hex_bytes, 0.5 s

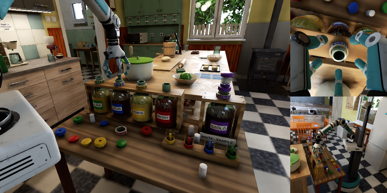R -162 218 829, 0 100 1, -42 0 91, 78, tips 0 -47 146, 45 -14 146, 27 38 146, -27 38 146, -45 -14 146. Base. Camera 491, -1 40 92, 100 3 0

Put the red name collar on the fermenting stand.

AB43F099080B8069F08128008008007F18007FD800800800800800800800800800800800800
